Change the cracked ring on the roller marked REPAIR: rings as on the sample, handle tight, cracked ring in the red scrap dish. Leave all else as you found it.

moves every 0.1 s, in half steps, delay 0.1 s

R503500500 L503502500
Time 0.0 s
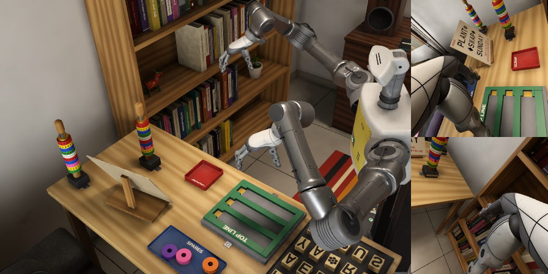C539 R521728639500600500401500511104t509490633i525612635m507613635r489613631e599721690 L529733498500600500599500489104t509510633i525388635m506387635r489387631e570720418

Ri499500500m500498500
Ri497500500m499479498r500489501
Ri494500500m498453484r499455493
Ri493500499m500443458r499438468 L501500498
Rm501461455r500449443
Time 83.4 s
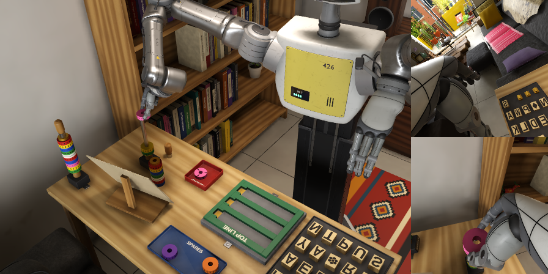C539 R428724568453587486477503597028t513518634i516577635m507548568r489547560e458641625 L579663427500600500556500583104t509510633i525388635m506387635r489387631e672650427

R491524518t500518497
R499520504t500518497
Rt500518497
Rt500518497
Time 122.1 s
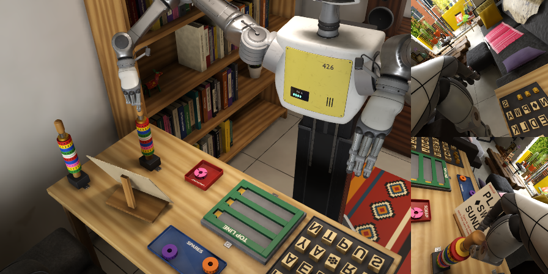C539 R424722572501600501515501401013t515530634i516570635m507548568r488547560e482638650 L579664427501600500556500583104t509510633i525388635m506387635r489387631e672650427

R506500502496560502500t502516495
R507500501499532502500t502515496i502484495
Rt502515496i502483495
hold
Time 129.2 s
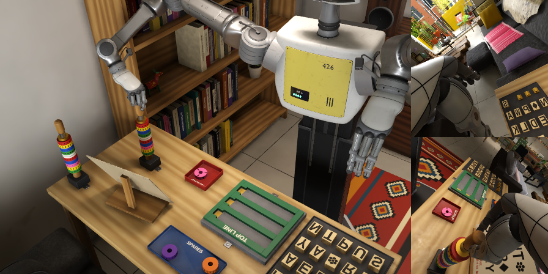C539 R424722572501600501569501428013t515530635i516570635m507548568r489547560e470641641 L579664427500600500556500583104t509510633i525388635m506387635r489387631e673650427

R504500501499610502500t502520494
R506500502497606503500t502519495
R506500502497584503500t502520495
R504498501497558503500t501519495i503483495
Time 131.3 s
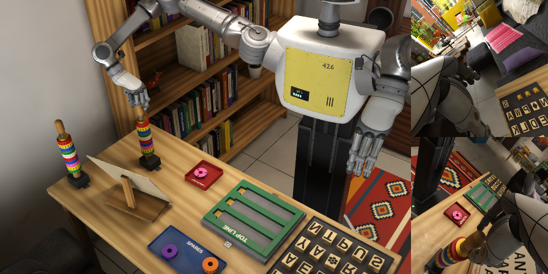C539 R424722573500600499591500458023t514523634i516578636m507546577r489543568e463642633 L579664427500600500556500583104t509510633i525388635m506387635r489387631e673650427

R504500501503388500500m500500502
R504500501503388500500e459506426
R504500501502388501500
R503498500502388501500
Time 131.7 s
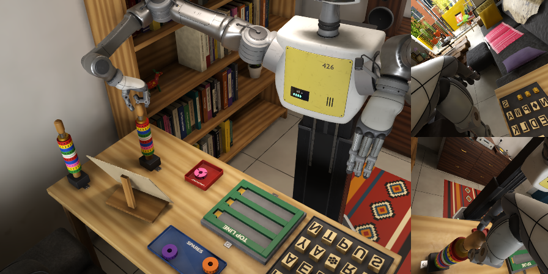C539 R424722573500600500592500539023t514523634i516578636m507547580r489543571e455644622 L579664427501600500556500583104t509510633i525388635m506387635r489387631e673650427

R503500503502388501500
R503500503502388501500
R504500501502386501500
R503500500502388501500
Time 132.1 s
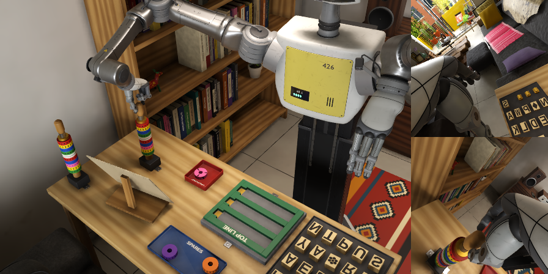C539 R424722573500600499534501594023t514523634i516578636m507547580r489543571e455643620 L579664426500600500556500583104t509510633i525388635m506387635r489387631e672650427

R503500500502388501500
R504500501500388503500
R504500501500388503500
R504500501499388502500e547506563
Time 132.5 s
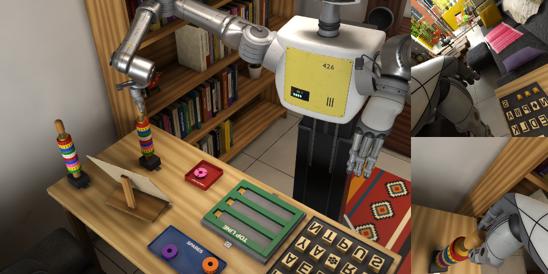C539 R424722572500600500462500592023t514523634i516578636m507547580r489543571e461641629 L579664426500600500556500583104t509510633i525388635m506387635r489387631e672650427

R504500501500388500500
R504498501499390502500e565514573
R503498503499398502500
R504498501496414502500
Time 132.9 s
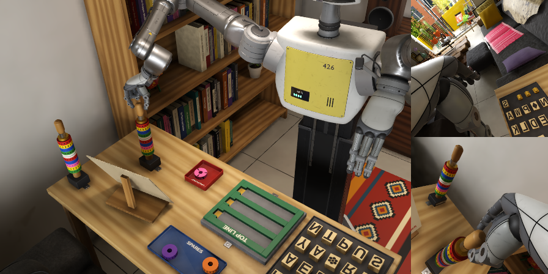C539 R424722572501600501403500525023t514523634i516578636m507547580r489543571e476643647 L579664427500600500556500583104t509510633i525388635m506387635r489387631e672650427

R503500503496448502500
hold
R503500500
hold
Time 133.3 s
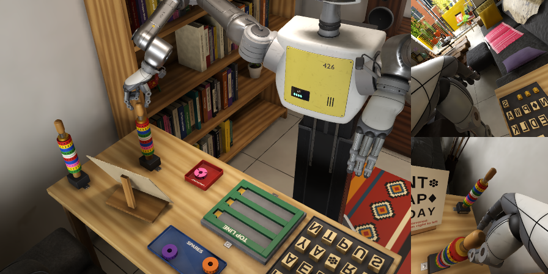C539 R424722573500600500401500484023t514523634i516578636m507547580r489543571e485643655 L579664427500600500556500583104t509510633i525388635m506387635r489387631e672650427

Rt501502500i500497500
R506498502500502500500t501506500i500494500
R504500501i500493500
R504500501500504500500t501505500i500493500
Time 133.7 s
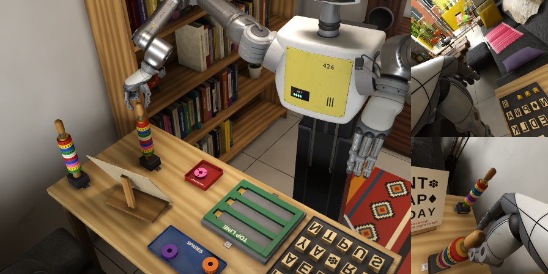C539 R424722572500600499401500484021t514525634i517577636m507547580r489543571e486643655 L579664427500600500556500583104t509510633i525388635m506387635r489387631e672650427

R503500503500506500500t501504500i500495500
Rt500501500i500496499
R504500501500506500500t500507498i501490497m500500499r500500499
R504500501500520500500t501513496i502485495m500500497r500500497e460502470
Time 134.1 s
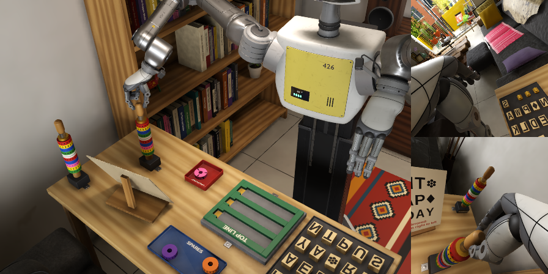C539 R424722572500600500401500487014t515529635i516572636m507547580r489543571e485643655 L579664426500600500556500583104t509510633i525388635m506387635r489387631e672650427

R504500501500538500500t502517495i503481494m500500496
R504500501500566500500t501517495r500500497
R504500501500594500500t501517495m500500497r500500497
R504500501501608498500t501516495m500500497r500500497
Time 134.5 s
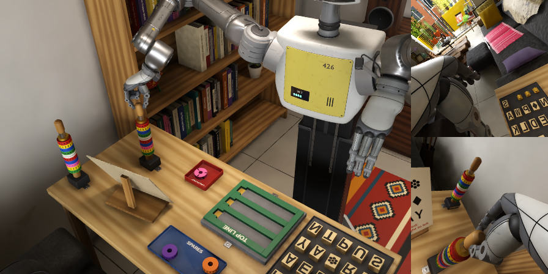C539 R424722573500600499401500516012t515530634i517570636m507547576r489543568e478643650 L579664427500600500556500583104t509510633i525388635m506387635r489387631e672650427

R504500501503610500500t501516495m500500497r500500497
R504500501503610500500t501517495m500500497r500501497
R504500501503610500500t502517495m500500497r500501497
R504500501501610498500t502517496m500500497
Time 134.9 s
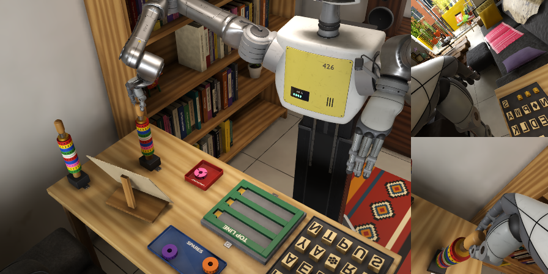C539 R424722573500600499435500576012t515530634i517570636m507547573r489544564e462641632 L579664426500600500556500583104t509510633i525388635m506387635r489387631e672650427

R504500501501610498500t502517496m500501497r500501498e455506422
R506500502500610500500t502518495
R504500501500610500500t502518495m500501498r500502499
R504500501500610500500t502517495m500501499
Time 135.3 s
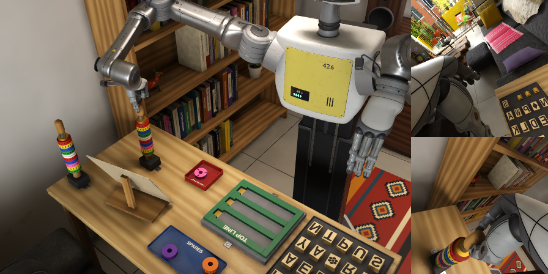C539 R424722573499600500522500598013t515530634i517569635m507548569r489545561e455642621 L579664427500600500556500583104t509510633i525388635m506387635r489387631e672650427

R504500501498610499500t502517495
R506500502498610499500t502517495
R506500502498608499500t502518495
R504500501499608502500t502517495i501484495
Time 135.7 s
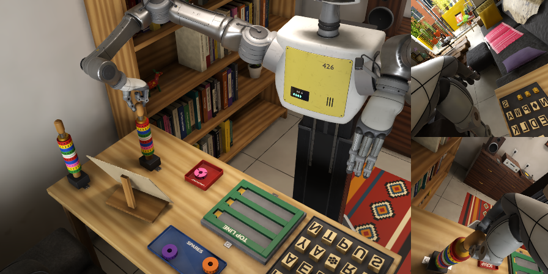C539 R424722573500600501587500550013t515529634i517569635m507549568r489547560e455644621 L579664427500600500556500583104t509510633i525388635m506387635r489387631e673650427

R504500501499610502500
R506500502497610500500t502518495
R504500501497610500500
R504500501499610502500t502518495e538496548
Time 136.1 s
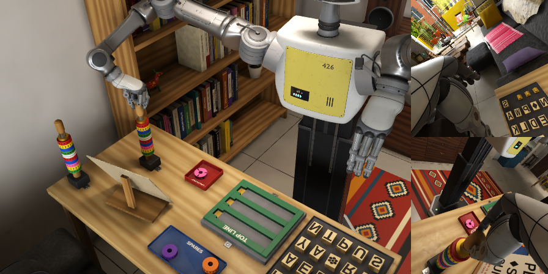C539 R424722573500600501598500481013t515529634i516569635m507549568r489547560e461643630 L579664427500600500556500583104t509510633i525388635m506387635r489387631e673650427

R504500501499610502500
R504500501496610502500
R505500504497610503500e554490548
R506500502499608502500t502518495
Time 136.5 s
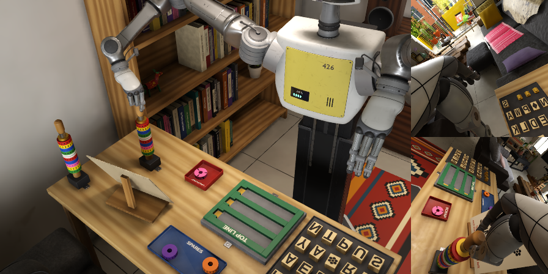C539 R424722572501600501544500410013t515529634i516569635m507549568r489547560e474640645 L579664427500600500556500583104t509510633i525388635m506387635r489387631e672650427

R504500501497604503500t502518495
R504500501497584503500t502518495
R506498502497560503500t502518495e505478494
R504500501499530502500t502518495i503483495
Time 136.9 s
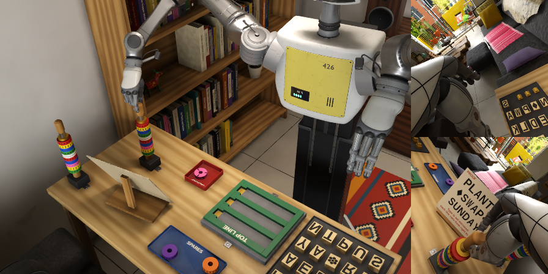C539 R424722572501600500472501404013t515530634i516570635m507549568r489547560e487634652 L579664427500600500556500583104t509510633i525388635m506387635r489387631e672650427

Rt502517495
R506498502500500503500t502517496
Rt502517495
Rt501517495
